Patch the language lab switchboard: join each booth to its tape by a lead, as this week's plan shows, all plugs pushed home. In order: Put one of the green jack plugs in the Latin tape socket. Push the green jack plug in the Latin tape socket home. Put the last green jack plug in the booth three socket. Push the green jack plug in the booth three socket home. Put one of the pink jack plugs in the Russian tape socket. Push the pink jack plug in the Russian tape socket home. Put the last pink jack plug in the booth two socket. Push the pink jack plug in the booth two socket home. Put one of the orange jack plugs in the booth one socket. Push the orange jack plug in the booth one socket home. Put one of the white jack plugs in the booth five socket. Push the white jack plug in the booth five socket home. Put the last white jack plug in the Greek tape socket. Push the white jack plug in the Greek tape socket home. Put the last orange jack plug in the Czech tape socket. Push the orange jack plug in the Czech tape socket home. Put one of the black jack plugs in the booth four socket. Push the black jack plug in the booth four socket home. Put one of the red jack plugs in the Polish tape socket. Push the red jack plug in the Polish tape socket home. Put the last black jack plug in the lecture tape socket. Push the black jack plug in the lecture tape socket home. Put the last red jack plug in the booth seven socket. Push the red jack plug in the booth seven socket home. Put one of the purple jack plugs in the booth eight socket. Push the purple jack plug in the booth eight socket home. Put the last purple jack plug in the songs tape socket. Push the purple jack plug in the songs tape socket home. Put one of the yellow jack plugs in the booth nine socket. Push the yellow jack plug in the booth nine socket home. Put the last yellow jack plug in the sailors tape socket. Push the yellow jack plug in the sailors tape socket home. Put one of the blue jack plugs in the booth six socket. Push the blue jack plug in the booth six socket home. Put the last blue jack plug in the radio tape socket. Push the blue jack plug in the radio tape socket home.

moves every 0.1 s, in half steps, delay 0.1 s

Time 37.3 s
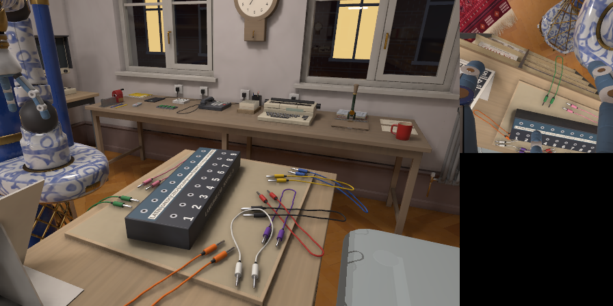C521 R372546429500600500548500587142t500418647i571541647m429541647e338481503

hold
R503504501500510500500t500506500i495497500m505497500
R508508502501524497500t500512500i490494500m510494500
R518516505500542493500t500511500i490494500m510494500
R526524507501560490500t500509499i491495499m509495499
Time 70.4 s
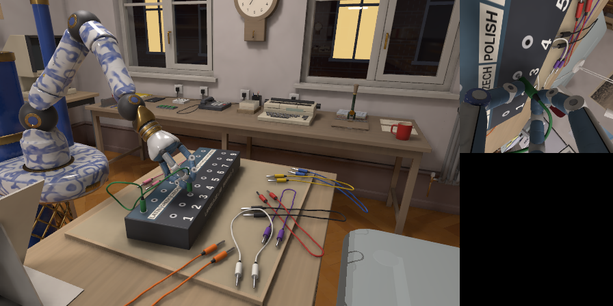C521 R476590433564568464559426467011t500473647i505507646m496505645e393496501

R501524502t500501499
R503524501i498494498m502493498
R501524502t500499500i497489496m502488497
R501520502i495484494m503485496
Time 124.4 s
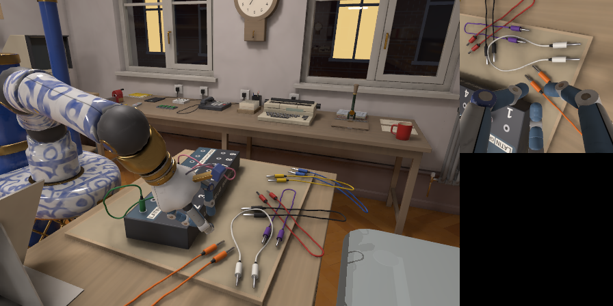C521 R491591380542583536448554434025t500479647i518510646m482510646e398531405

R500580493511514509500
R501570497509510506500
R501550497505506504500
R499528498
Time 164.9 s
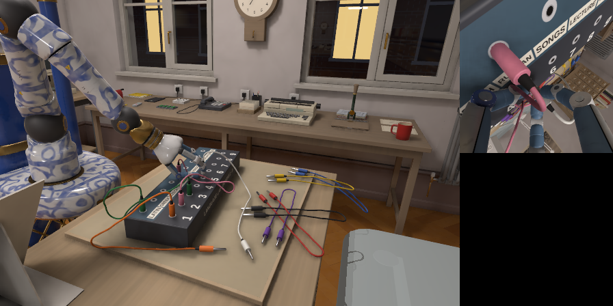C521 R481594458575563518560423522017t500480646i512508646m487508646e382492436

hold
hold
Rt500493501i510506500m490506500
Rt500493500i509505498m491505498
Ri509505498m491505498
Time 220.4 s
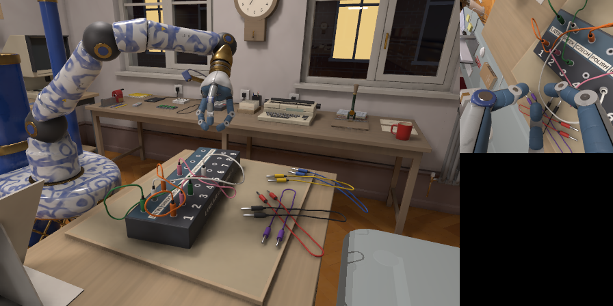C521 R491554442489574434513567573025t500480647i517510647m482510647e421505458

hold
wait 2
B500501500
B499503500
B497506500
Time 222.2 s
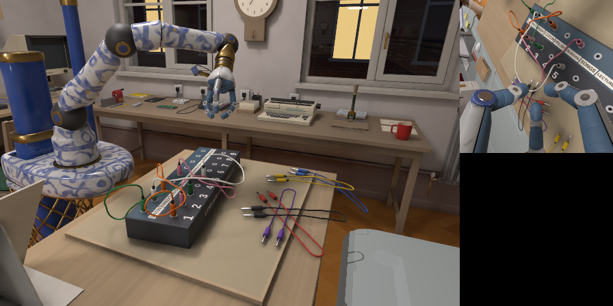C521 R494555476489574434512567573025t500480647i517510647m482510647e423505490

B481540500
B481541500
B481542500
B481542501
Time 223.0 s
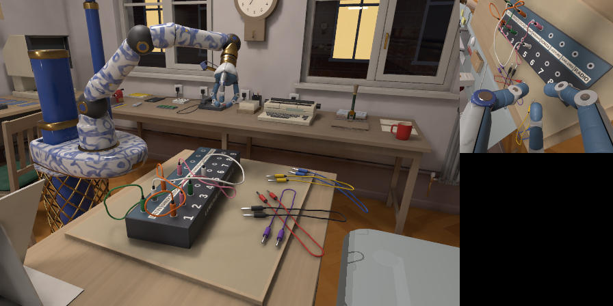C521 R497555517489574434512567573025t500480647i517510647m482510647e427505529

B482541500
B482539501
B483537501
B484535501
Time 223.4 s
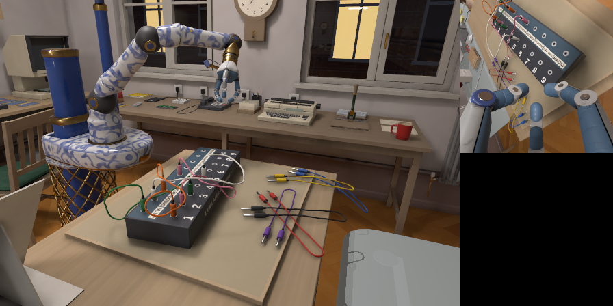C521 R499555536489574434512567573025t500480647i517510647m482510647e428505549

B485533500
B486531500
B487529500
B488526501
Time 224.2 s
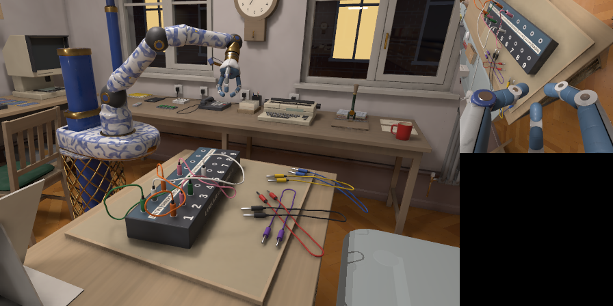C521 R501555563489574434512567573025t500480647i517510647m482510647e430505577

B496510500
B497507500
hold
B499502499
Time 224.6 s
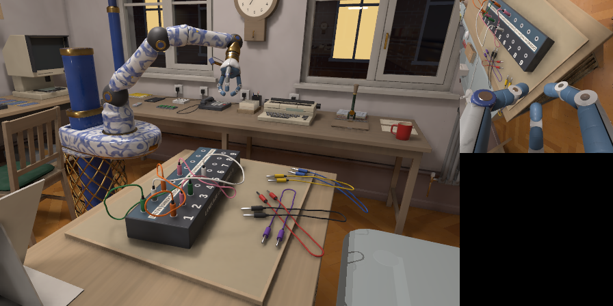C521 R501555567489574434512567573025t500480647i517510647m482510647e431505582

B500504495
B500508489
B499512484
B499515480
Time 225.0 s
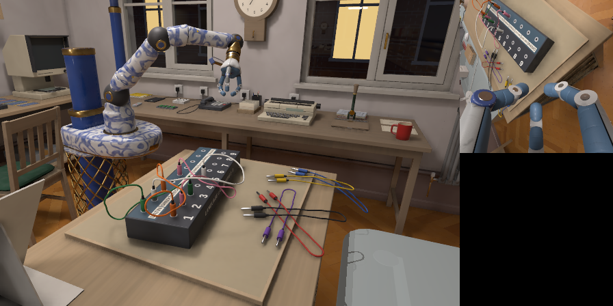C521 R502555566487574434514567573025t500480647i517510647m482510647e432505583

B499519476
B499523471
B499526466
B499529462
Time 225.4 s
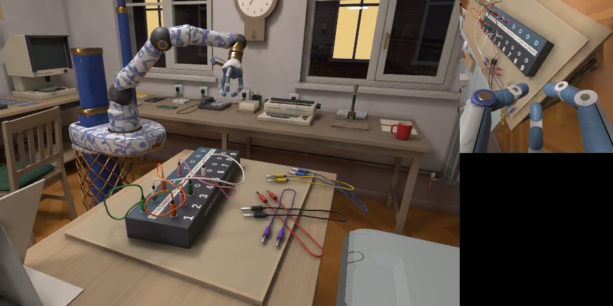C521 R502555562482574436520567572025t500480647i517510647m482510647e434505585

B499533458
B500536454
B500538451
B499540447
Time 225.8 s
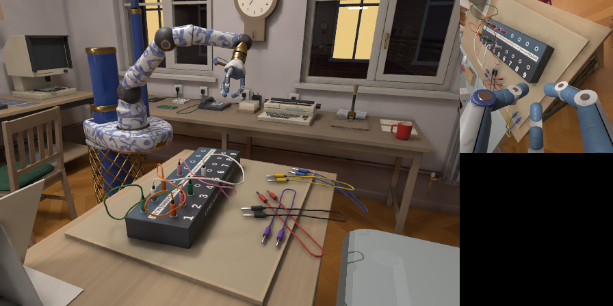C521 R502555557474574438529567569025t500480647i517510647m482510647e437505588

B499543444
B499546442
B500547440
B500548437
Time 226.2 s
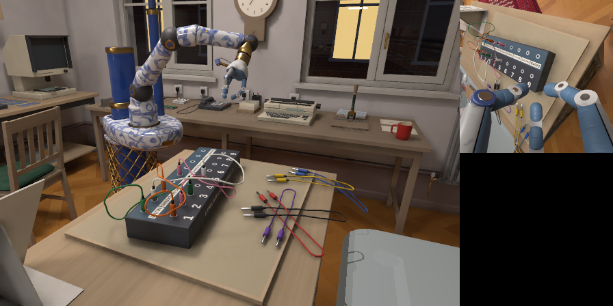C521 R502555550464574443540567563025t500480647i517510647m482510647e442505592

B500550435
B499551434
B500552434
B500552433
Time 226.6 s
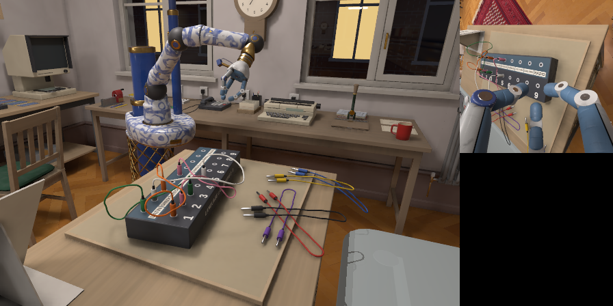C521 R499554541453574453553567552025t500480647i517510647m482510647e451505595

B500553432
B500553432
B500552433
B500551434
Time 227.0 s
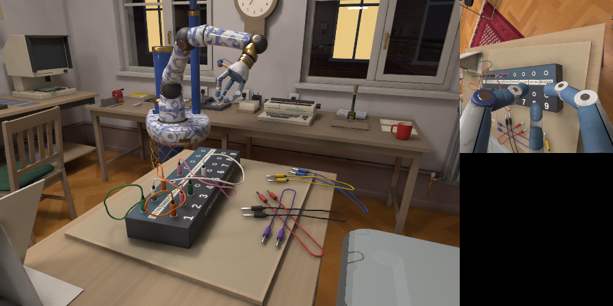C521 R495555534444574464562567540025t500480647i517510647m482510647e459505596

B500550435
B499549436
B499548438
B500547440
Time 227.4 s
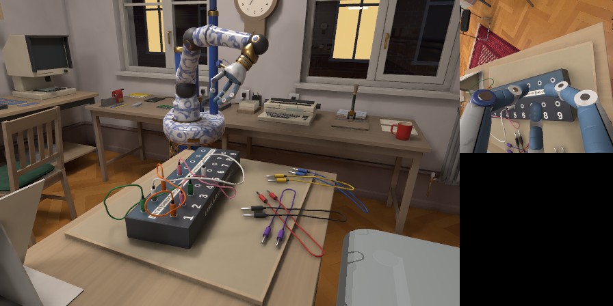C521 R491555528438574474568567529025t500480647i517510647m482510647e465505596

B500545443
B499542445
B499539449
B499537452
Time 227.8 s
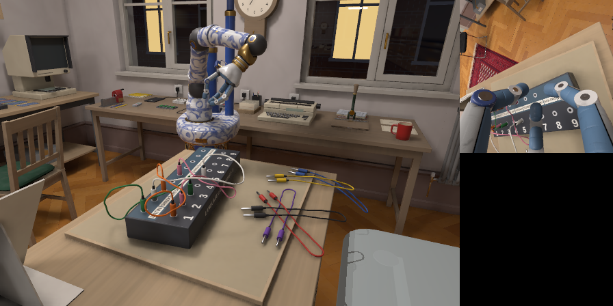C521 R485555523435574486573567515025t500480647i517510647m482510647e473505594

B499534456
B499531459
B499528464
B499525468
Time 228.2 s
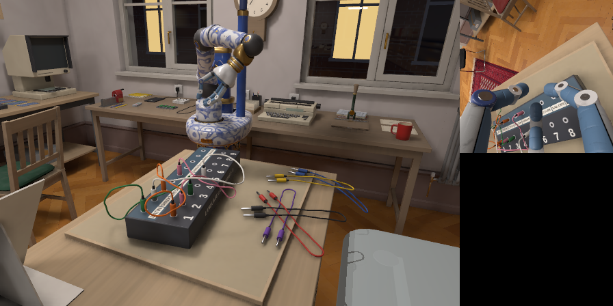C521 R480555520433574494574567506025t500480647i517510647m482510647e478505592

B500522473
B500518477
B499514482
B499510487
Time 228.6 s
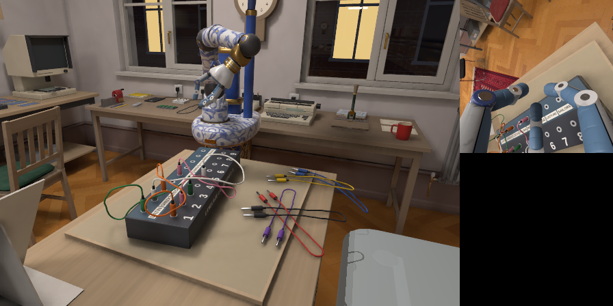C521 R478555519433574499574567501025t500480647i517510647m482510647e480505591

B500506491
B500503496
B501505499
B504512501
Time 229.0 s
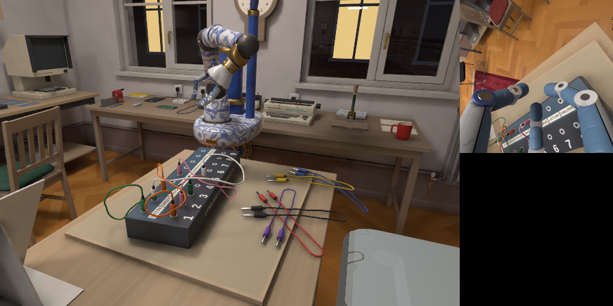C521 R477555519433574500574567500025t500480647i517510647m482510647e481505591

B509522501
B513531500
B515539500
B518547500
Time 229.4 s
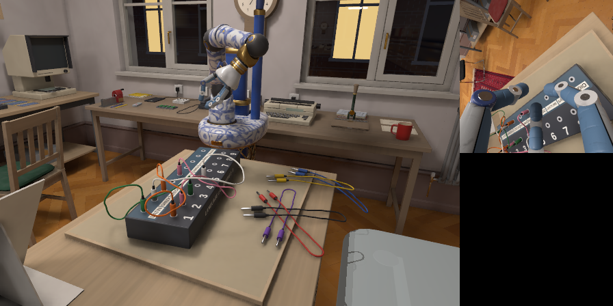C521 R485555511433574500574567500025t500480647i517510647m482510647e488505584

B520553500
B522557500
B524560501
B525563501
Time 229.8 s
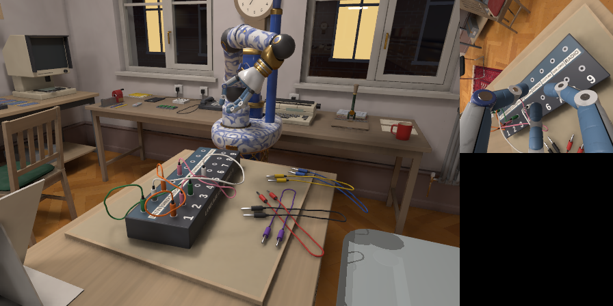C521 R505555495433574500574567500025t500480647i517510647m482510647e506505569

B525564500
B524562500
B523560501
B522556501
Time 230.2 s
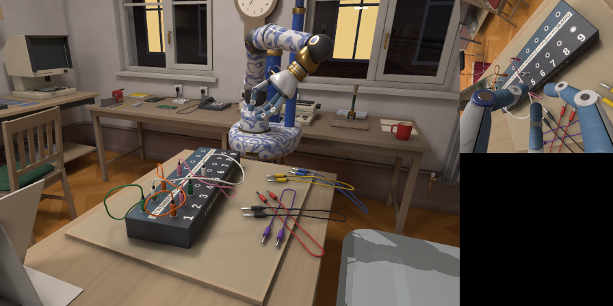C521 R527555475433574500574567500025t500480647i517510647m482510647e528505549

B520551500
B517544500
B514536500
B511528500
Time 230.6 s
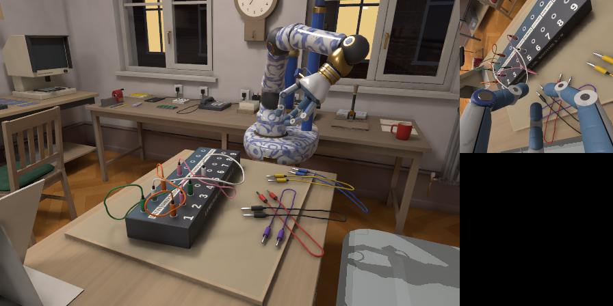C521 R546555459433574500574567500025t500480647i517510647m482510647e550505531

B508519500
B504510500
hold
hold
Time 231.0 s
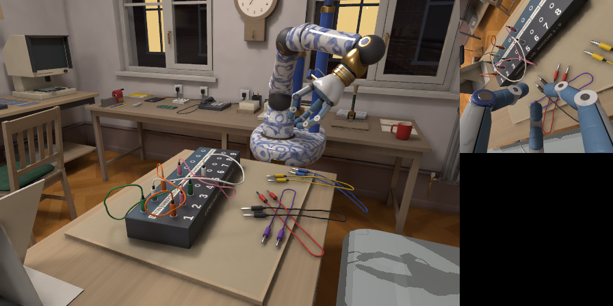C521 R550555455433574500574567500025t500480647i517510647m482510647e554505527

hold
hold
R493510486
R483522471501502497500
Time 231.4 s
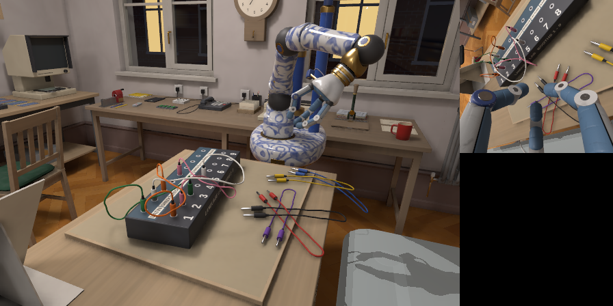C521 R550555454433574500574567500025t500480647i517510647m482510647e554506526

R474540450499502496500
R466552434499502496500
R460560426499502496500
R459564424499502496500
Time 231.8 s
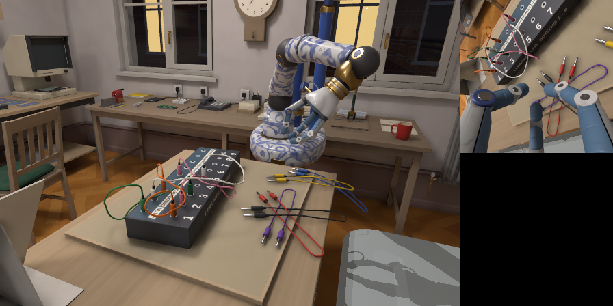C521 R543566441436577502577564499025t500480647i517510647m482510647e554518516

R465568437498502497500
R472574451
R482578466499500498500
R490582478
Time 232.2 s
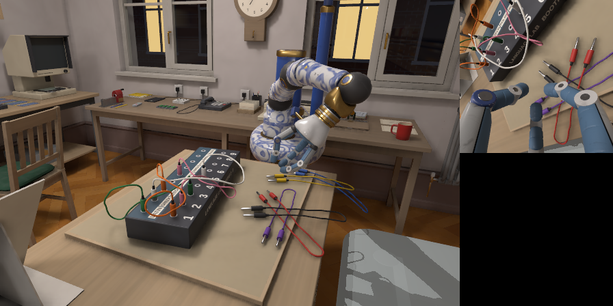C521 R537580431438578503578562497025t500480647i517510647m482510647e557531509

R494584484
R495582489
R496576491e489536491
R497564492499500498500
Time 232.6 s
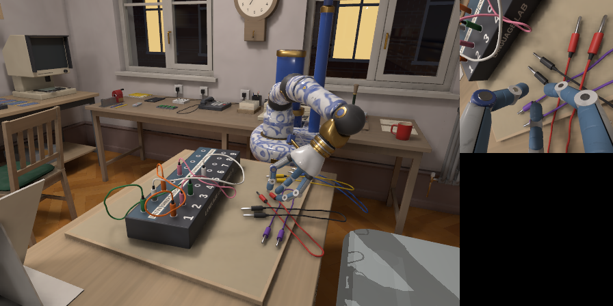C521 R535600427438578503578562497025t500480647i517510647m482510647e556543505

R498546497
R499528498
hold
R500502500
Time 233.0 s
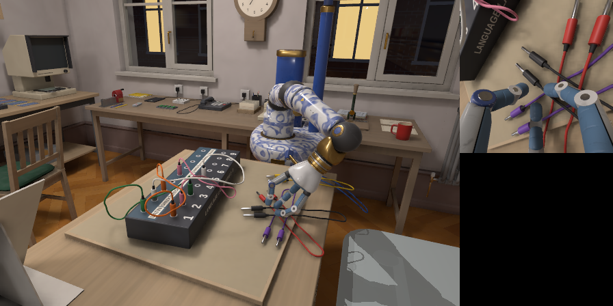C521 R535607427438579503579562497025t500480647i517510647m482510647e556546504

hold
hold
R487502502
R474506501
R469506501
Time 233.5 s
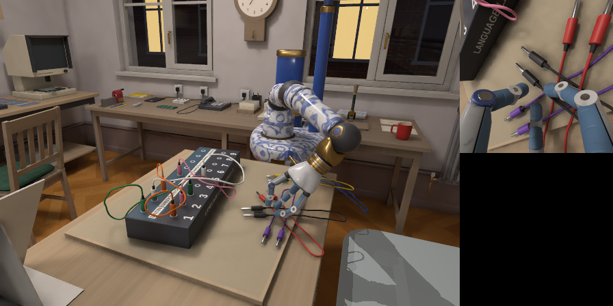C521 R534607427438579503579562497025t500480647i517510647m482510647e555546504

R469508501500502500500
R469508501
R472508502
R484512501
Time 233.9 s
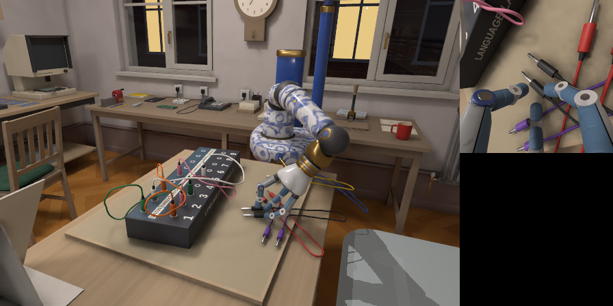C521 R527609427439579503579561496025t500480647i517510647m482510647e551547504

R493516500
R500516500
R500510500
R500506500m500501500
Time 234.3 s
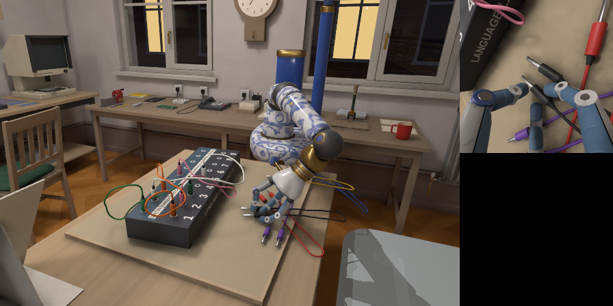C521 R525612427439579503579562496024t500480647i517510646m482509646e550548504

R500506500
Ri501502501
Ri501503501m500503501
hold
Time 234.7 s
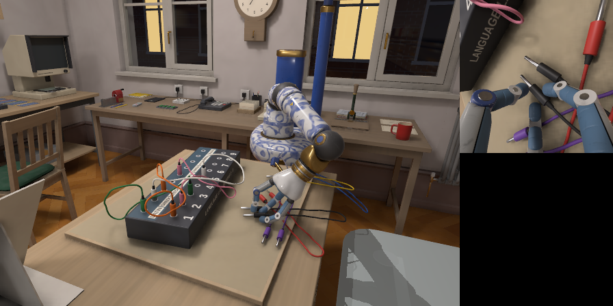C521 R525612427439579503579562496023t500480647i517508646m482508646e550548504

Ri490496501m509497501
Ri485493494m516493494
Ri486494494m514494494
Ri490498495m509499496
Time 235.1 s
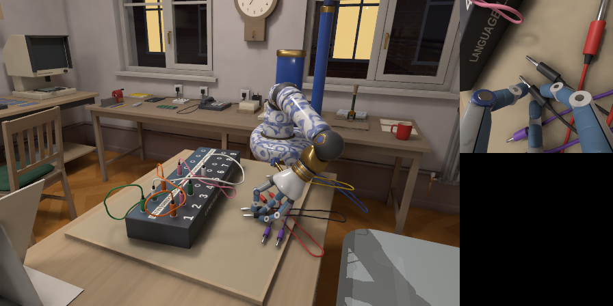C521 R525613427439579503579561496015t500480647i512504646m487505646e550548504

Ri491501496m508502497
Ri491502497
Ri491501497
R500500500
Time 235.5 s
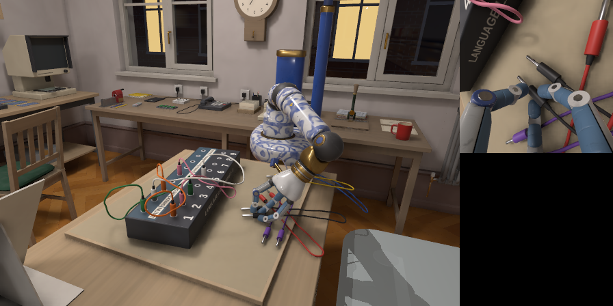C521 R525613427439579503579562496015t500480647i512505646m487505646e550548504

hold
hold
R504498499
R512494499
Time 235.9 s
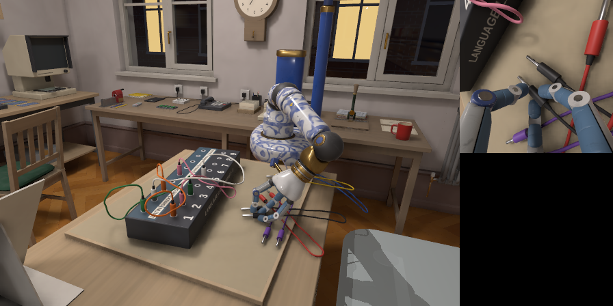C521 R525613427439579503579562496016t500480647i512505646m487505646e550548504

R522488500
R526482499
R522472500497502499500
R511458502494502499500
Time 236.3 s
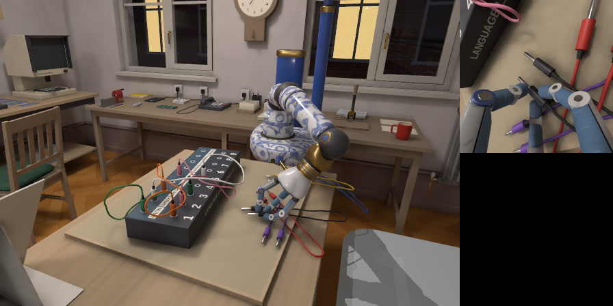C521 R529610427439579503579562496016t500480647i512505646m487506646e552547504

R496440505489504495500
R486426507484506491500e460434527
R479416509481506489500e453428534
R478412510478508488500
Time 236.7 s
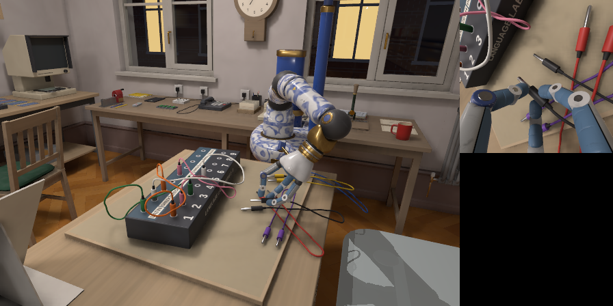C521 R529598427441581499581558489016t500480647i512505646m487506646e548537507

R476412511478510488500
R476412511478510486500
R471418514475510483500
R465426516468514478500
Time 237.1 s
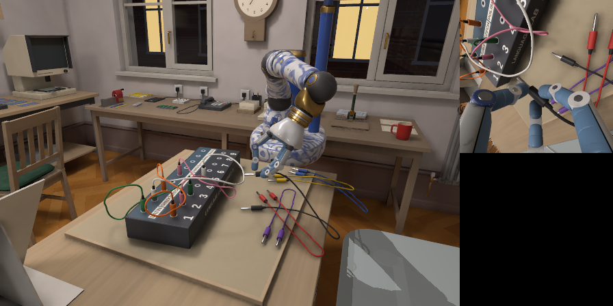C521 R524577430450585486585546473016t500480647i512505646m487507646e538518520

R454442521462518468500
R443456523455522461500e423442594
R437466528452526453500
R433472530453528444500
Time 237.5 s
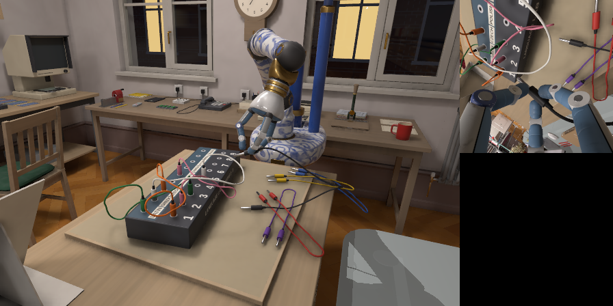C521 R516567433464588469587519454016t500480647i512505646m487507646e528508533

R429478530456526441500
R421484533459524438500
R413494536465524437500e402536587
R408502535470522433500e393562578
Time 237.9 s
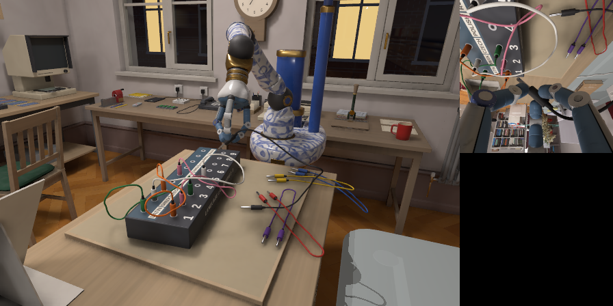C521 R502561439492583444572466440016t500480647i512505646m487507646e512503555

R408508535474518436500e398580570
R417516534477514441500e409592558
R437534525484510451500e430588539
R461552514490506466500
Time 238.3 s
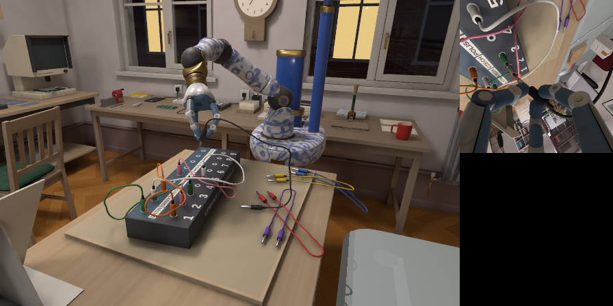C521 R482563447521566428534426442016t500480647i512505646m487507646e488523572

R486568504494502480500
R501576502498500489500
R506572498498500494500
R506560498
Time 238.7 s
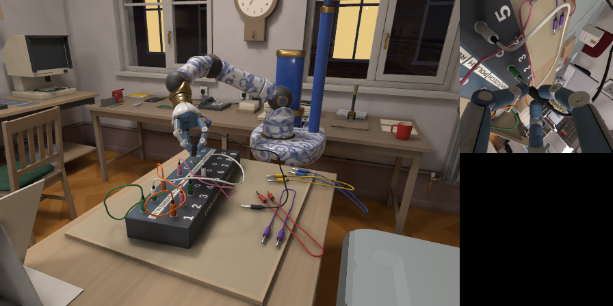C521 R479577448528559425522420445016t500480647i512505646m487507646e482534573

R503542501
R500524500502500499500
R500510500
hold
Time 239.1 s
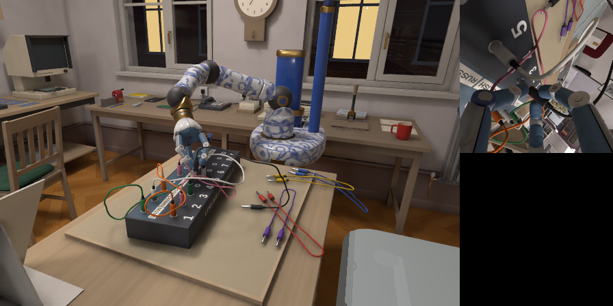C521 R480585448529559425521419445016t500480647i512505646m487507646e481537573

hold
hold
hold
hold
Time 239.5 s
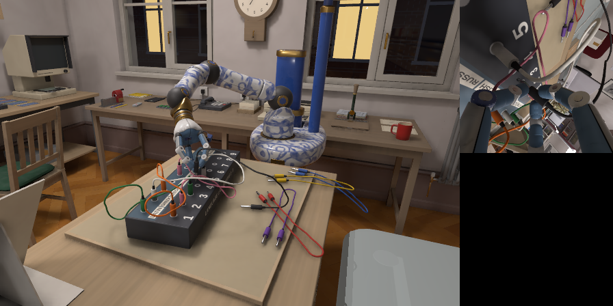C521 R480586448529559425521419445016t500480647i512505646m487507646e481537573

hold
hold
hold
hold
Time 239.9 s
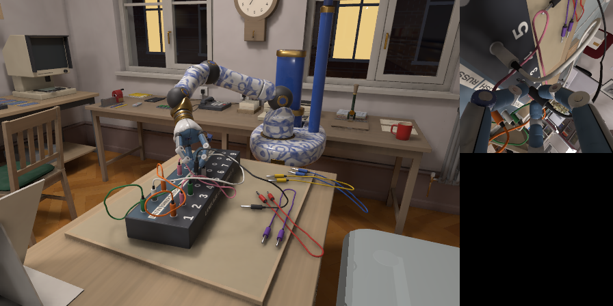C521 R480585448529559425521419445016t500480647i512505646m487507646e481536573

hold
hold
hold
hold
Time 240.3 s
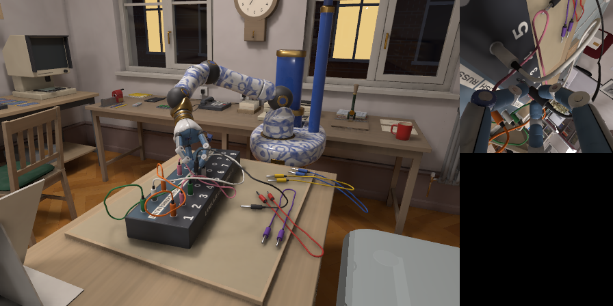C521 R480585448529559425521419445016t500480647i512505646m487507646e481536573

R500508500500500493500
R501516502501500487500
R500516500501500490500
R502510499
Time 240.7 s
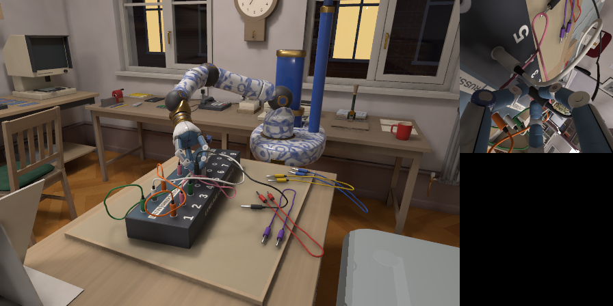C521 R480588448533558425516418444016t500480647i512505646m487507646e480540573

R502506499
R501506502
R501506502
R500506500
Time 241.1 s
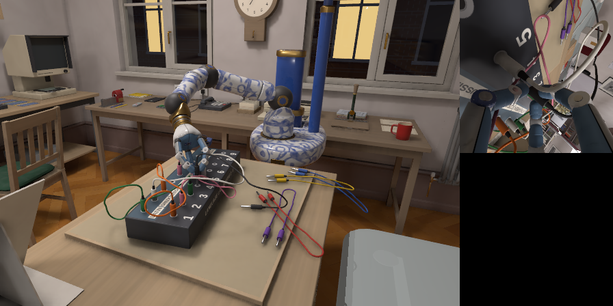C521 R480589448533557425516418445016t500480647i512505646m487507646e480541573

hold
hold
hold
hold
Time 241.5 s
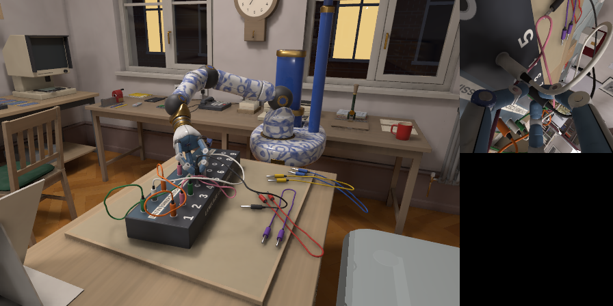C521 R480590448533557425516418444016t500480647i512505646m487507646e480541573

hold
hold
hold
hold
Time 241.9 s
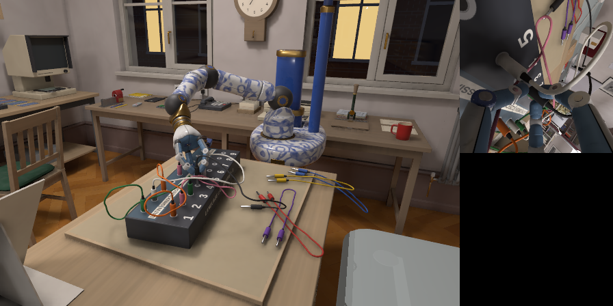C521 R480590448533557425516418444016t500480647i512505646m487507646e480541573

hold
hold
hold
hold
